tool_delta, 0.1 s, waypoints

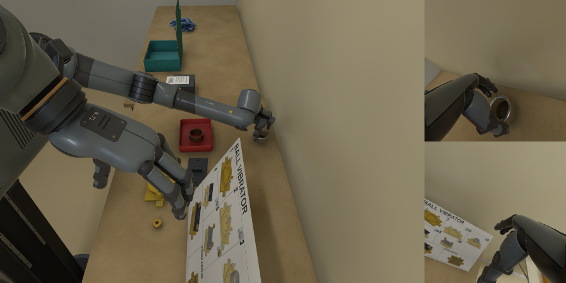R -97 304 244, 0 100 0, 99 0 -14, 96, tips 17 -13 122, 29 106 123, 6 107 125, -18 107 121. L 190 737 862, -1 100 0, -56 0 -83, 70, tips 17 -5 124, 28 -91 125, 6 -92 125, -13 -40 66. Base. Camera 778, 0 68 74, 100 1 0

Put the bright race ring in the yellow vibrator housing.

R500500500t500500500 L500500513499501499492t500495499i499507499m500509500r500500501 B500500500
